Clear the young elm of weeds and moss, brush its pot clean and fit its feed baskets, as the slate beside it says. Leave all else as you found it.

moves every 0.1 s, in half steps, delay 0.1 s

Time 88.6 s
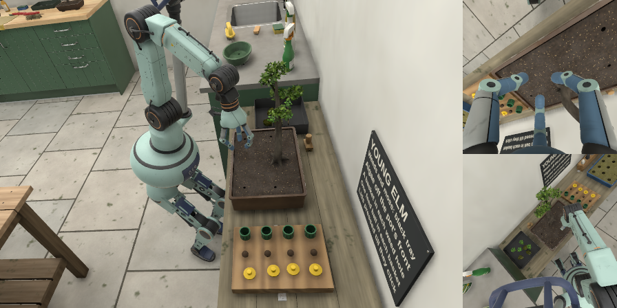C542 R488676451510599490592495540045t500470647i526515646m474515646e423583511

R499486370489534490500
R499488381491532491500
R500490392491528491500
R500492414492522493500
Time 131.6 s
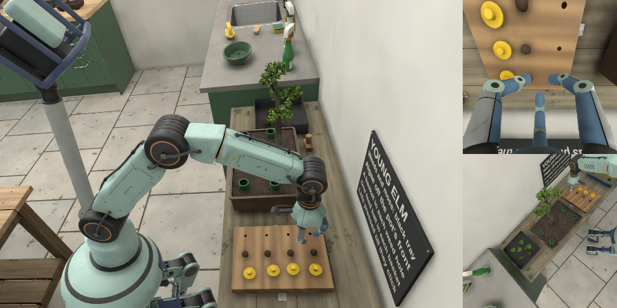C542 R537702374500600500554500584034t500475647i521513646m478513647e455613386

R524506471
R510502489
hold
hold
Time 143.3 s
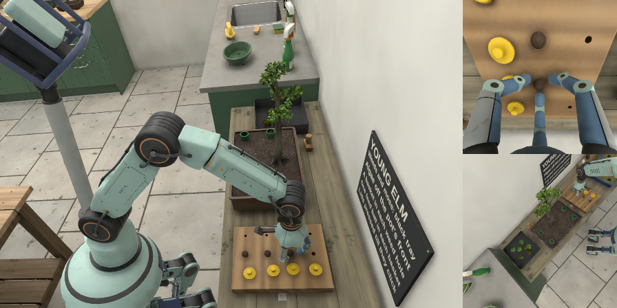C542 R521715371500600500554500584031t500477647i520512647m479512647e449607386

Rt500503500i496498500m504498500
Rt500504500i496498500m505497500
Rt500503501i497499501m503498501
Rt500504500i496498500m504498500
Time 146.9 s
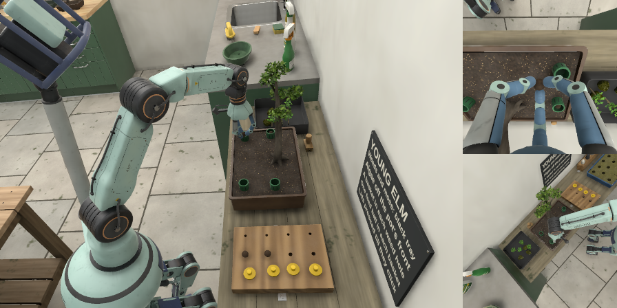C542 R491688491501600499554500584015t500483646i513507646m487508646e432607429

R502522547503500501500
R502530523t500508497i493496496m507494496
R501530511t500505498i496497498m504496498
R501520502t500502499i499499499m501499499
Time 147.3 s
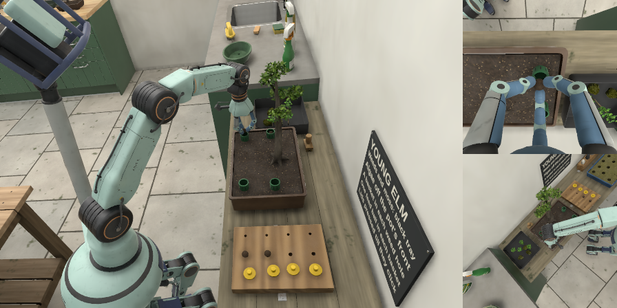C542 R491694498500600500554500584016t500483646i513508646m487508646e435612434

R500506500500500500500t500499500i501500500m499501500
Rt500497500i503501500m498501500
Rt500496500i504502500m497502500
Ri503502500
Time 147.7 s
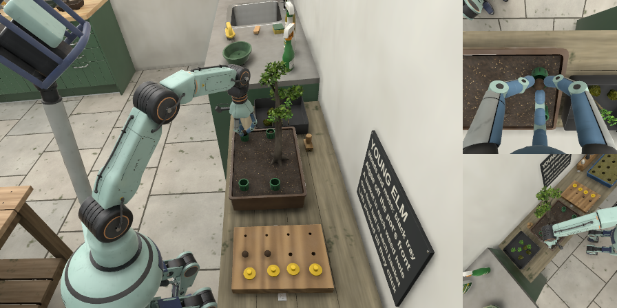C542 R491695498500600500554500584021t500480646i516509646m485509646e435612435

Ri503502500m496502500
Rt500499500
Rt500499500i502501500
Ri502501501
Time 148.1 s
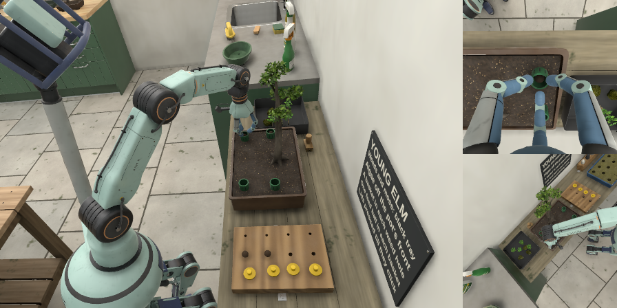C542 R491695498500600500554500584028t500478646i519511646m481511646e435612435

hold
Rm499501500
hold
R500496500
R501480497
R500462491t500497500i502501500m498501500
R500462471
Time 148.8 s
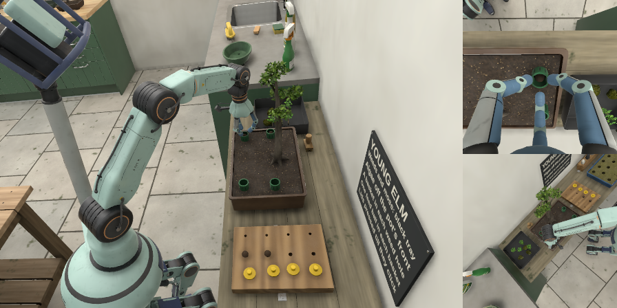C542 R491692497500600500554500584030t500477646i520511647m480512646e434611433

R498470448499500498500
R497486422
R497498400501500497500
R497504384500500496500
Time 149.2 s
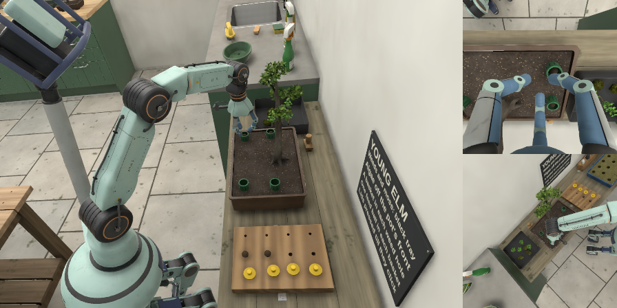C542 R491687484501600500554499584034t500475646i522512647m479513646e429601423

R496504378498500496500
R498506377498500496500
R501508380498500496500
R505510378
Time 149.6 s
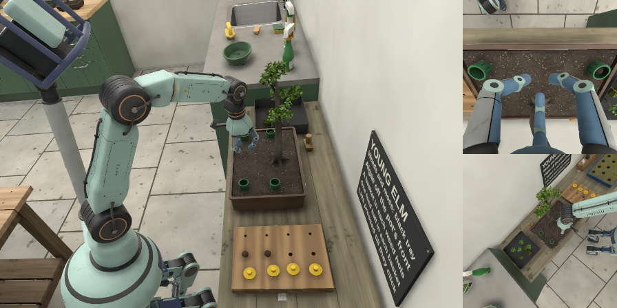C542 R490688457505600501554497584034t500475646i522512647m478513646e421592409

R508512381
R515516380
R519518381
R524522381496500502500
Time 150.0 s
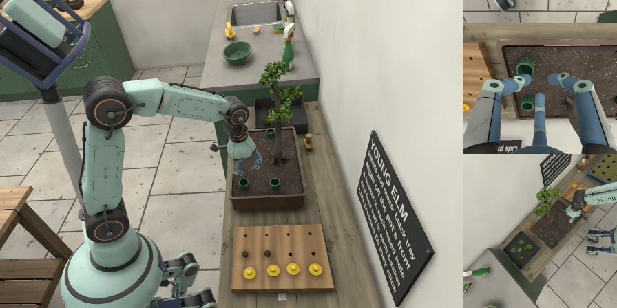C542 R493691431505600501554496584034t500475646i522512647m478513646e417589401

R527524383497500504500
R530524384
R530524384499502503500
R529526383497500504500
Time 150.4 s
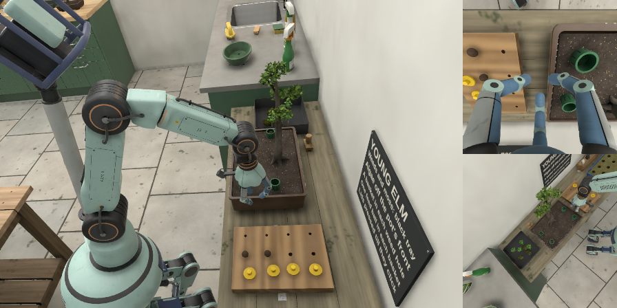C542 R498696405503600501554498584034t500475646i522512647m478513646e423590397

R529524383497500504500
R527522392
R523520408499500503500
R518516430
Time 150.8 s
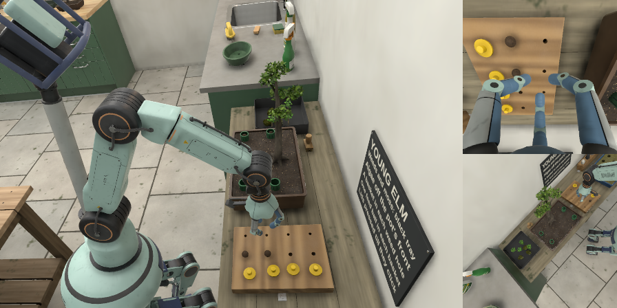C542 R504701381501600501554499584034t500475646i522512647m478513646e431594391

R513512448498500501500
R507506472
hold
hold
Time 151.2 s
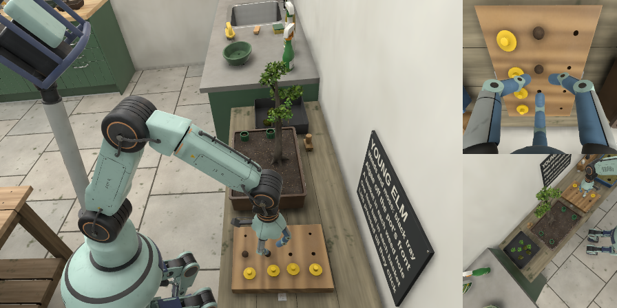C542 R506703371500600501554500584034t500475646i522512647m478513646e434596389

hold
R494514501
R489530501
R490538502
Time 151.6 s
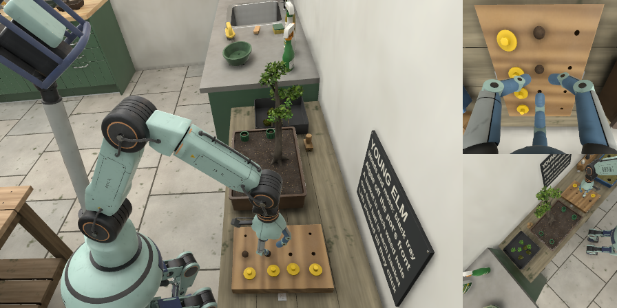C542 R505706371500600500554500584034t500475646i522512647m478513646e435596389

R492538502
R496536502
R498528501
R498516501
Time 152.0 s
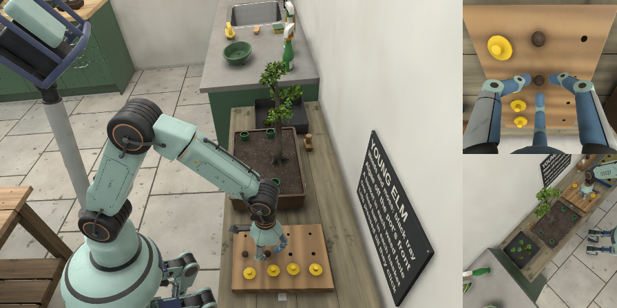C542 R504714372500600500554500584034t500475646i522512647m478513646e438598388

hold
hold
Rt500505500i494497500m504497500
Rt500511500i490495500m509494500
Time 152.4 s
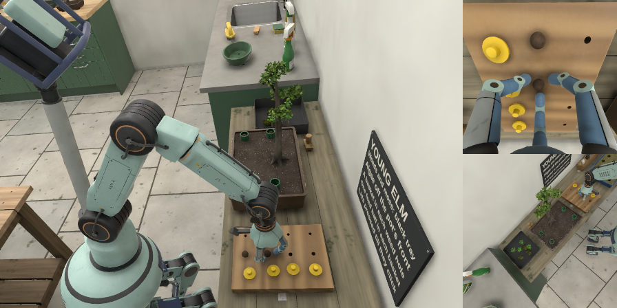C542 R504715372500600500554500584033t500475646i521512647m479512646e438598388

Rt500502500i498499499m501499500
Rt500504499i493496497m506497498
Rt500506497i490494495m509495495
Rt500511496i487493494m513493494
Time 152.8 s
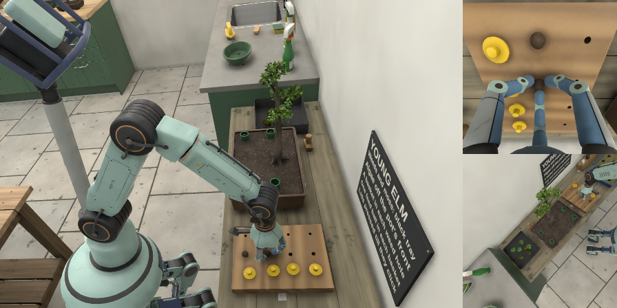C542 R504715372500600500554500584017t500482646i513507645m486508645e438598388

hold
hold
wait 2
R500480500
R500458500
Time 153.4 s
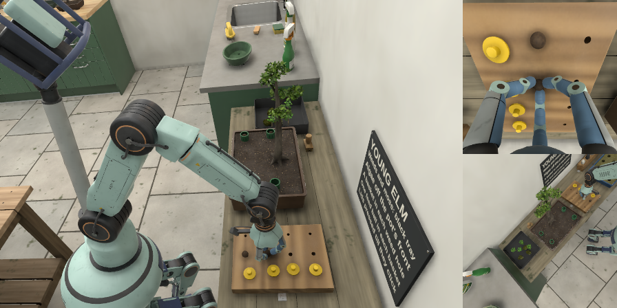C542 R504714372500600500554500584014t500484646i512507645m487508645e437598388

R501436502
R503424505
R507426523
R509440547
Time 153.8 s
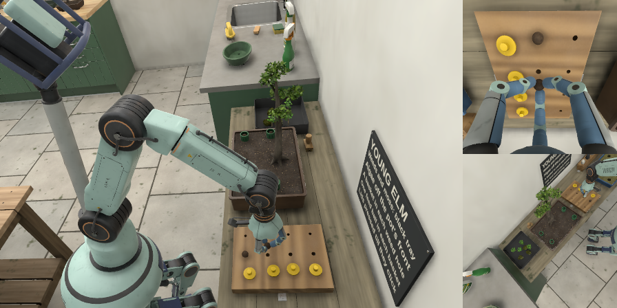C542 R504700373500600500554500584014t500484646i512507645m487508645e430593390

R515456575
R519466597499500498500
R521476607502500495500
R522480613504500489500
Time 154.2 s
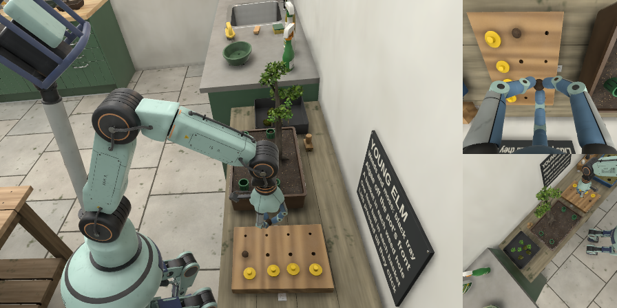C542 R508691390501600499554500584014t500484646i512507645m487508645e428593395

R521486616506500484500
R521492616508500479500
R517496602508500479500
R514500586509500481500
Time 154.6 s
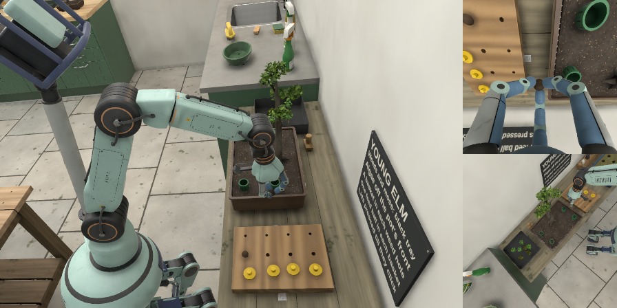C542 R513688416514599503554490584014t500484646i512507645m487508645e425592400

R511512561507500486500
R508522540505500491500
R506528522
R502528508t500506498i494496497m507495497
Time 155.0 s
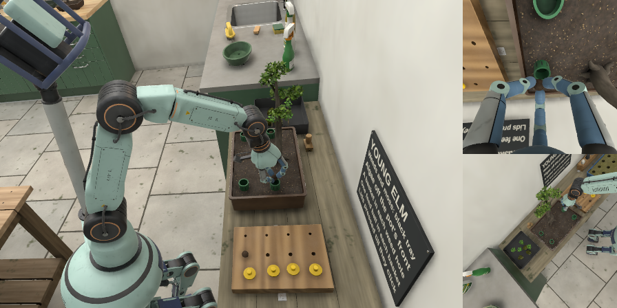C542 R515691428522597506553483583014t500484646i512507645m487508645e426593403

R501518502501498497500t500502499i498498499m502498499
Rt500499500i501501500m499501500
Rt500497500i503502500m497502500
Rt500497500
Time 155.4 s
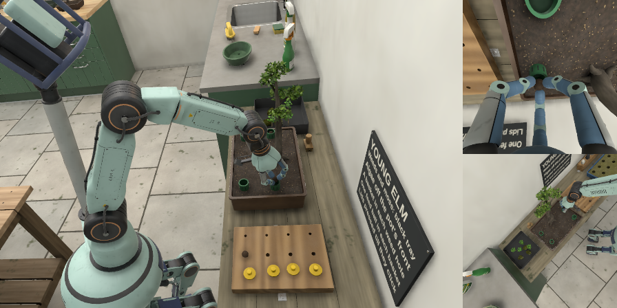C542 R515694428523597507552482584017t500482646i513508645m485509645e427593403

R500500500
Rt500498500i504502501m498501501
Rt500498500i504502501m497501501
Ri504502501m497501501
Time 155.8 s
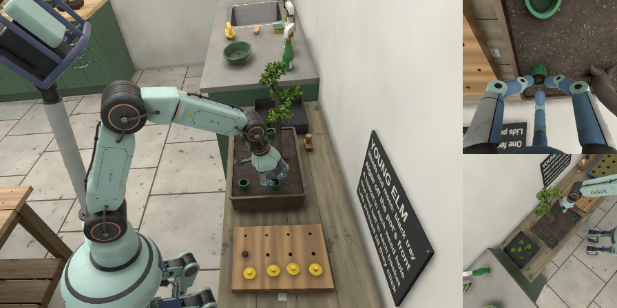C542 R515694428523597507552482583024t500479646i516510645m483510646e427593403

Rt500498501
Ri502501501
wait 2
R492480497m499501500
R485462492501500502500t500498499i502501500m498502500
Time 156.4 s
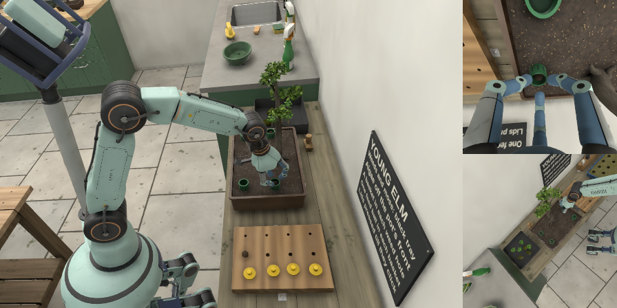C542 R515694428523597507552482584029t500477647i519511647m481511646e425592403

R477466475500500504500t500498500
R473482455498502505500
R468504431497502508500
R463522411496500511500
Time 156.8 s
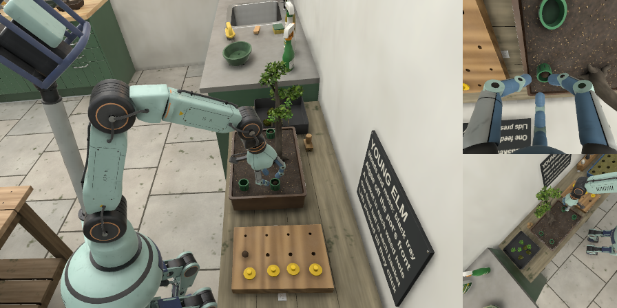C542 R510688421521598506553484583033t500475647i521512647m479513646e420589399

R459534398495500513500
R455536391496500515500
R453534390496500515500
R453534390493500514500
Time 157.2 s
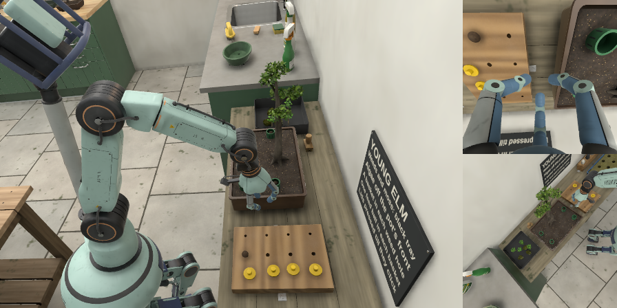C542 R500695398511599504554490584034t500475647i521512647m479513646e418588395

R457532399493500514500
R462530410494500511500
R471524429495500509500
R481516449496500506500
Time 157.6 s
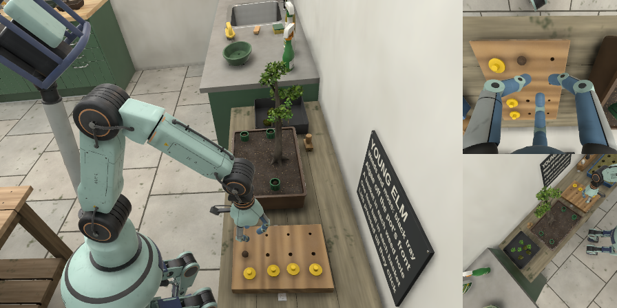C542 R491702377502600501555498584034t500475647i521512647m479513646e421589392

R490508474
hold
R500500500498500501500
hold
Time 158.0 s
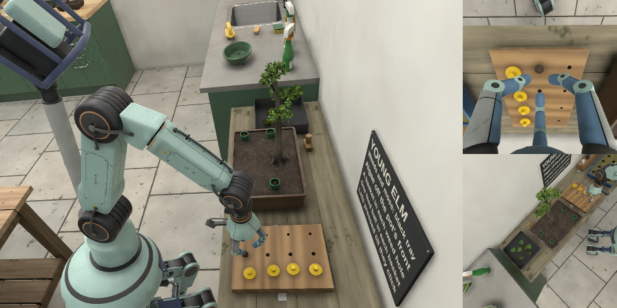C542 R489703372500600500554500584034t500475647i521512647m479513646e421589391

R500504500
R494516501
R489530501
R490536502
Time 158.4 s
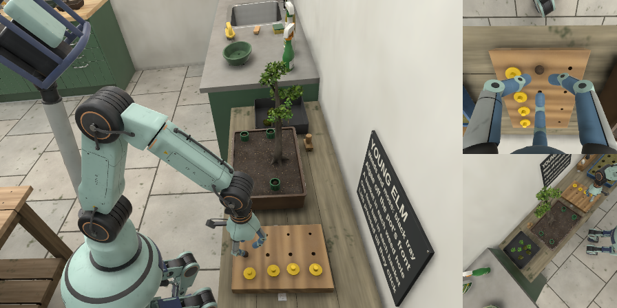C542 R488706372500600500554500584034t500475647i521512647m479513646e422590391

R492538502501500502500
R496536500
R499528498
R500516500
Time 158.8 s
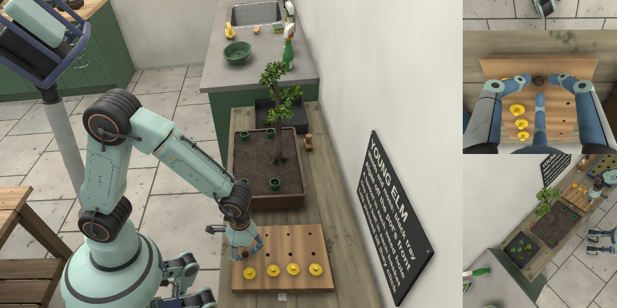C542 R487714372499600500555500584034t500475647i521512647m479513646e427592390

hold
R500500500
Rt500507500i495497500m504497500
Rt500503499i498499499m501499499
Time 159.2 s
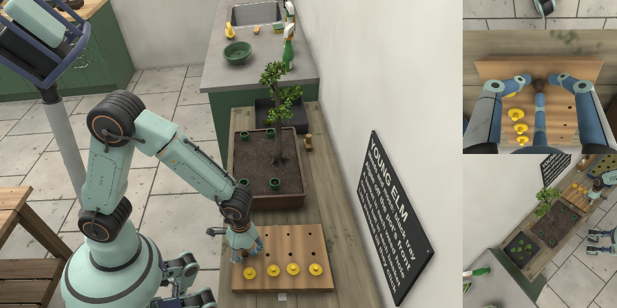C542 R487715372499600500554500584032t500476647i521512647m479512646e427592390

Rt500505498i494496498m506496498
Rt500505500i496497500m503498500
Rt500504501i497498501m506496501
Rt500503501i498499501m502499501
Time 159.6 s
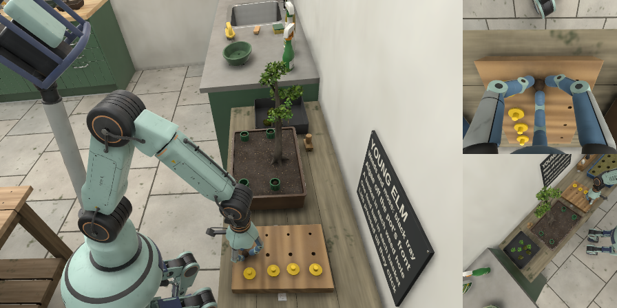C542 R487715372499600500554500584020t500482647i516509646m484509646e427592390

Rt500498500i497498501m503498501
Rt500504499i497498499m502499499
Rt500508497i493496496m507496496
Rt500512495i489494493m511494493
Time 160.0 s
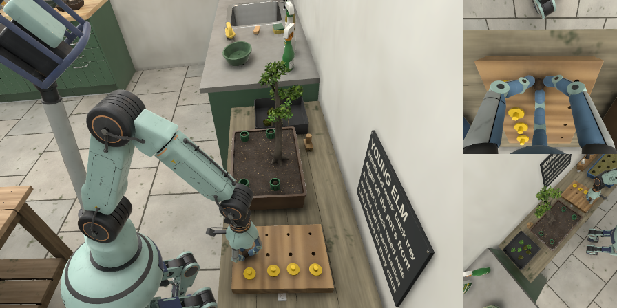C542 R487715372499600500555500584017t500483647i513507646m486508646e427592390

hold
Rt500507497i494496497m506496497
hold
hold
R500480500
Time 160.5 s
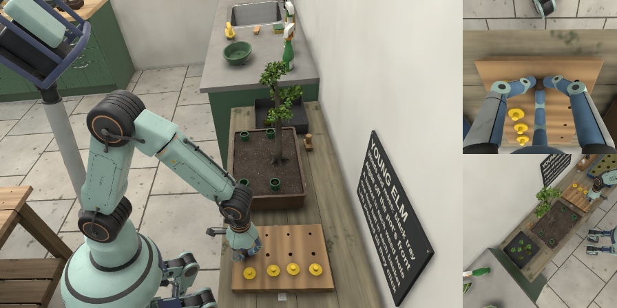C542 R487715372499600500555500584016t500484647i513508646m486508646e427592390

R500456500
R499434503
R501424506
R502430523i493496496m507495496
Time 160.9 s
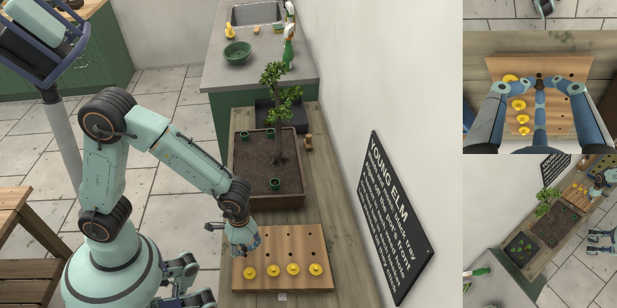C542 R487704373500600500554500584016t500484647i513508646m486508646e419588392

R502440547t500508496i492495495m508494495
R503454578t500509496i491494495m509493495
R505466599t500508497i493495496m508494496
R504476613500500500500t500509496i491494495m509493495
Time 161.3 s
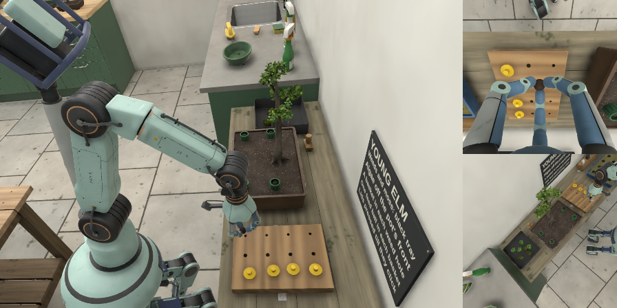C542 R487692386499600500554501584015t500484646i513508646m487508646e412586395

R504482617
R505488619m510493494
R505496619502498499500
R504500607
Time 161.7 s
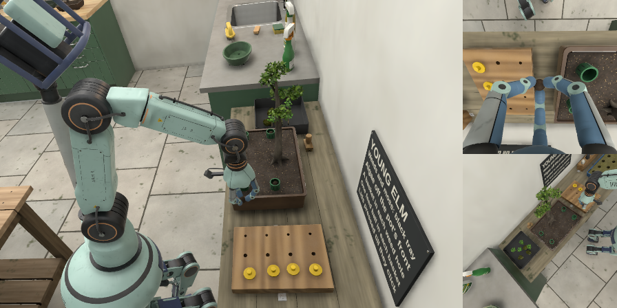C542 R488688411500600499554501584015t500484647i513508646m487508646e412587398

R502504590
R503514567
R503524545502500499500
R502530523t500508496i493495496m508494496
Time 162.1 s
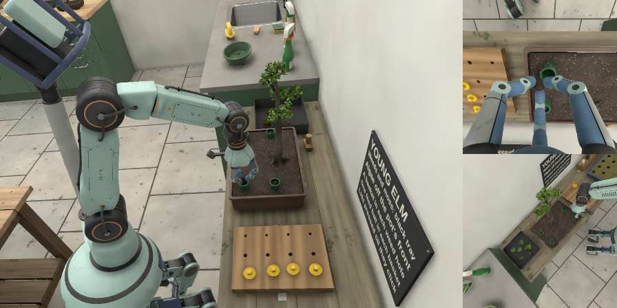C542 R489690429500600499554501584015t500484647i513508646m487508645e417589402

R500530509t500505498i496497498m504496498
R499518503t500502499i499499499m502499499
Rt500499500i501500500m499500500
Rt500497500i503501500m498501500
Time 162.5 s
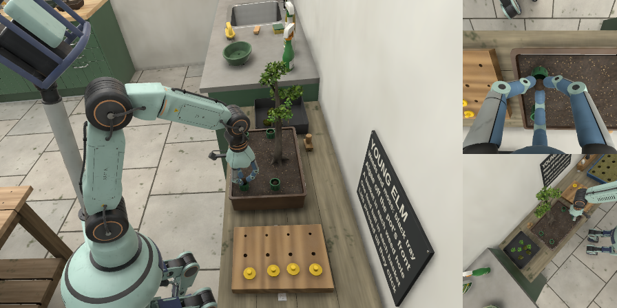C542 R489695431500600499554501584017t500483647i514508646m486509646e419590403

Rt500495500i504502500m496502500
Rt500494500i505503500m495503500
Rt500496500
Rt500499500i503502501
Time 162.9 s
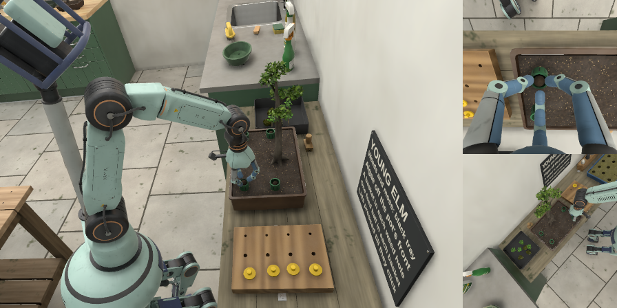C542 R489695431500600499554500584027t500477647i518510646m482511646e419589403

hold
hold
R501480497
R505462491t500504500i497498500m503498501
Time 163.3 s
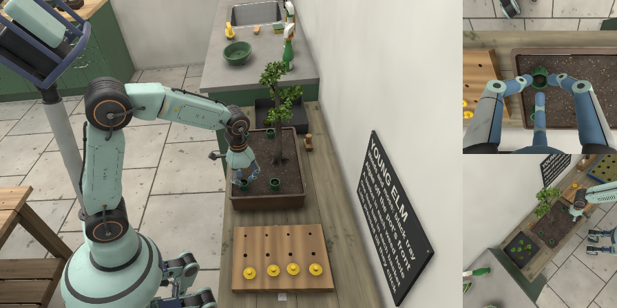C542 R489694431500600499554501584030t500477647i520511647m480512646e418589402

R516464477
R530476460t500501500i498499500m500499500
R544496438t500505498i494496497m505497497
R555512419t500501500i499500500m501499500
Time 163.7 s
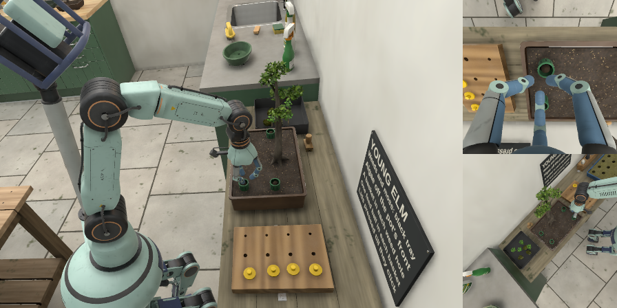C542 R493688424500600500554500584024t500480647i517510647m482510647e419589401

R561520409
R567522402
R568524400t500499500
R567522398
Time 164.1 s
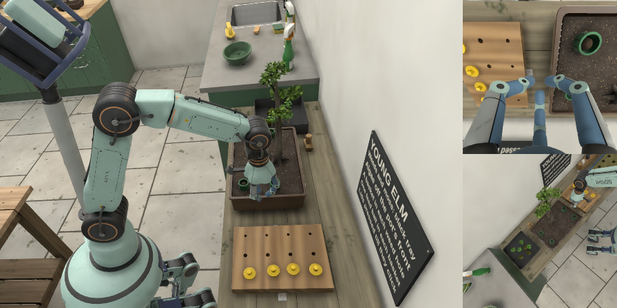C542 R507692404500600500554500584022t500482647i516510646m483509647e430594397

R569522397
R570522399
R570524399
R568524400
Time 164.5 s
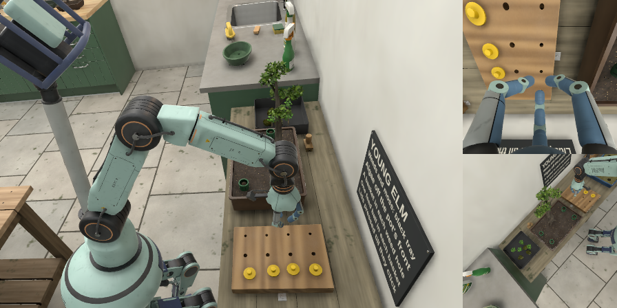C542 R522697382500600500554500584022t500481646i516510647m483509647e444603390

R565520408499502498500
R556518421
R542514438
R530510455
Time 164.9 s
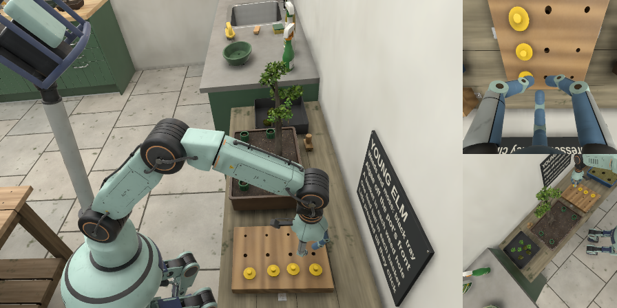C542 R535701362500600501555500584022t500481646i516510647m483509647e455613381

R516506477
hold
hold
hold
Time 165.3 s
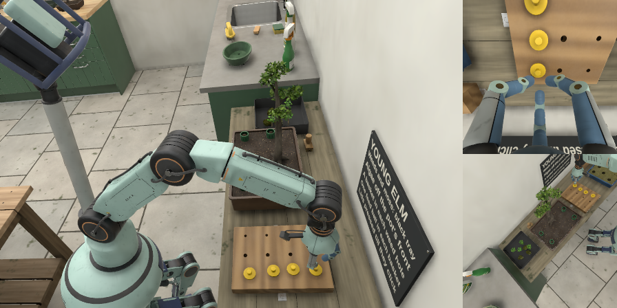C542 R538702358500600500554500584022t500481646i516510647m483509647e457615379

R500516500
R501534497
R500542496501498502500
R499540498
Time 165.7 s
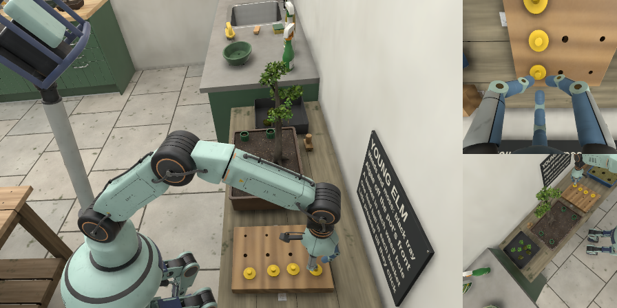C542 R538707358500600500554500584022t500481646i516510647m483509647e459617379

R499534498
R500528500
R500516500
hold
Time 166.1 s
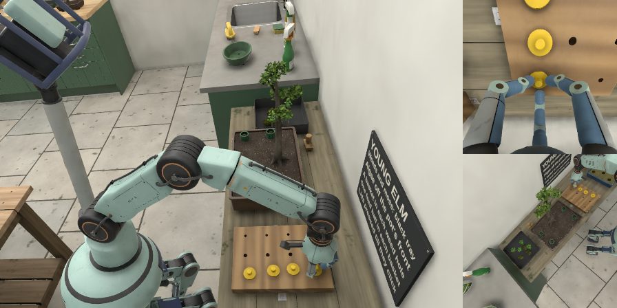C542 R538714357500600500554500584022t500481646i516510647m483509647e460619378

hold
Rt500505500i496497500m505497500
hold
Ri496497500m505497500
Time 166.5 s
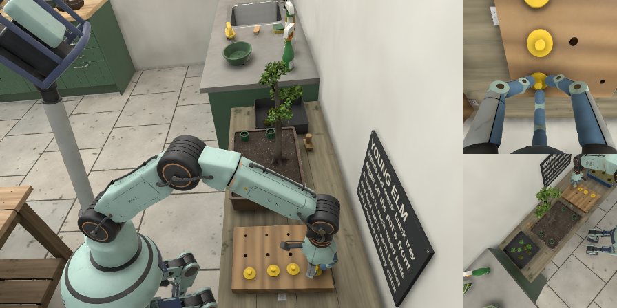C542 R538714357500600500554500584016t500484646i514508647m486508647e460619378

Rt500505500i495497500m505497500
Rm505497500
Rt500499500i495497500m501500499
Rt500505497i492496496m509495495
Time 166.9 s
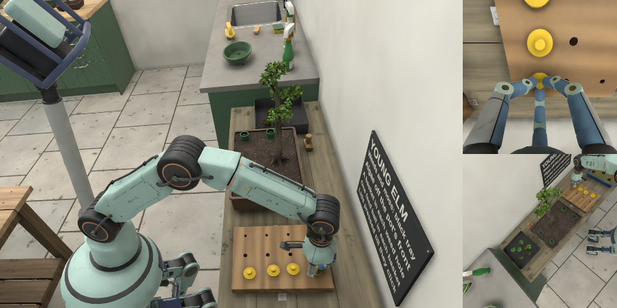C542 R538714357500600500554500584011t500486647i511506648m489507648e460619378

Rt500512493i485492490m516491489
hold
Ri487493491
hold
